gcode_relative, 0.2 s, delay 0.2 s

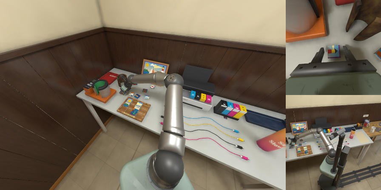R 734 56 37, 45 37 -81, 63 -78 -1, 63. Base. Head -21 45. Camera 8 121 679, 66 -25 -71, -36 -93 0

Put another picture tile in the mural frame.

G91 G1 X-0.2 Y0.0 Z-4.2
